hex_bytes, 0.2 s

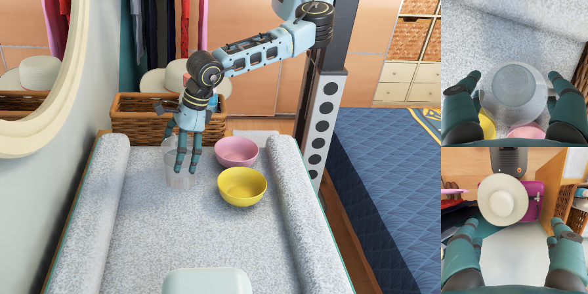R -67 272 1381, 0 100 0, 6 0 -100, 112, tips 19 -66 131, 19 66 131, -19 66 131, -19 -66 131. L -75 563 785, -27 96 -9, -33 0 94, 107, tips 19 62 131, 19 -61 131, -19 -61 131, -19 61 131. Camera 1491, 3 57 82, 100 -5 0

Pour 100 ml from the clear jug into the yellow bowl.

8008008008008008000008008008008008008008008008008008008007F68107EC8008008000B1800800800800800800800800800800800800
